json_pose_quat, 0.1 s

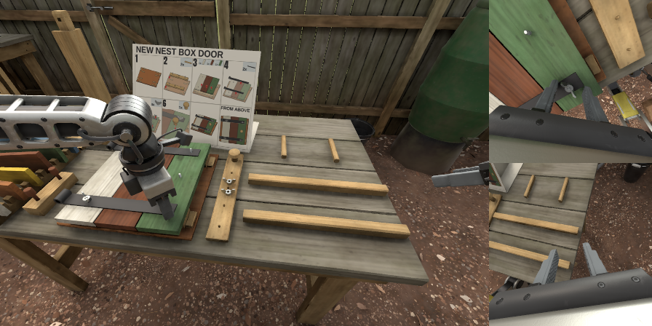R 460 -295 160, 53 31 -79, 50 -87 -1, 44. L 356 247 64, 1 2 -100, -66 -75 -2, 44. Base. Head 12 42. Camera 122 17 435, 73 16 -67, 21 -98 0
{"right": {"position": [0.460, -0.295, 0.160], "rotation": [0.088, -0.913, -0.245, -0.315], "gripper": 0.044}, "left": {"position": [0.356, 0.247, 0.064], "rotation": [0.012, -0.935, 0.353, 0.001], "gripper": 0.044}, "base": [0.000, 0.000, 0.000], "head": [0.211, 0.734]}

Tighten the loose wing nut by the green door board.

{"right": {"position": [0.459, -0.295, 0.161]}, "left": {"position": [0.357, 0.249, 0.063], "rotation": [0.012, -0.935, 0.353, -0.001]}}
